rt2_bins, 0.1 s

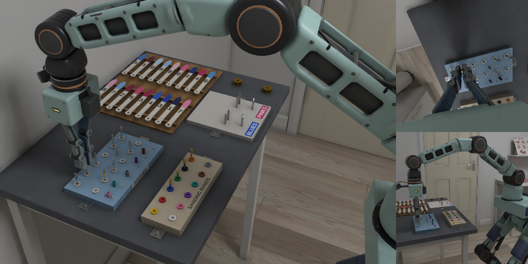R 676 -25 59, 0 0 -100, -16 -99 0, 5. Base. Camera 272 603 686, 19 -77 -61, -96 -26 2

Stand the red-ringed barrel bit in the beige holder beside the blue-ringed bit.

0 121 129 140 128 128 128 255 128 128 128
